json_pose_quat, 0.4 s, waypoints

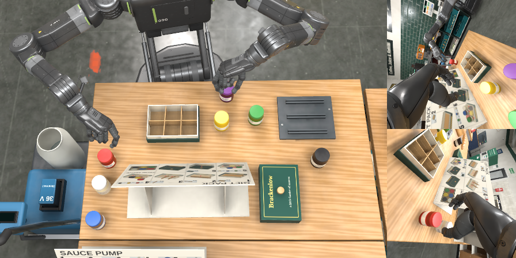R 541 -306 144, 44 -18 -88, 38 92 0, 59, tips 15 10 124, 24 84 125, 6 84 125, -10 40 66, -21 39 59. L 481 130 250, 45 -21 -87, 26 96 -9, 24, tips 15 -27 124, 23 -66 126, 6 -66 125, -10 -41 66, -21 -39 59. Base. Camera 1119 -21 1530, -38 1 -93, 16 99 -5
{"right": {"position": [0.541, -0.306, 0.144], "rotation": [0.243, 0.190, 0.950, -0.048], "gripper": 0.059, "thumb": [0.015, 0.010, 0.124], "index": [0.024, 0.084, 0.125], "middle": [0.006, 0.084, 0.125], "ring": [-0.010, 0.040, 0.066], "little": [-0.021, 0.039, 0.059]}, "left": {"position": [0.481, 0.130, 0.250], "rotation": [0.242, 0.115, 0.960, -0.078], "gripper": 0.024, "thumb": [0.015, -0.027, 0.124], "index": [0.023, -0.066, 0.126], "middle": [0.006, -0.066, 0.125], "ring": [-0.010, -0.041, 0.066], "little": [-0.021, -0.039, 0.059]}, "base": [0.000, 0.000, 0.000]}

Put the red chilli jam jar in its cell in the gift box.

{"right": {"position": [0.565, -0.315, 0.074], "rotation": [0.242, 0.186, 0.951, -0.047], "middle": [0.006, 0.083, 0.125], "ring": [-0.011, 0.040, 0.066], "little": [-0.021, 0.039, 0.060]}, "left": {"position": [0.481, 0.130, 0.251], "index": [0.023, -0.066, 0.125], "ring": [-0.010, -0.041, 0.065]}}
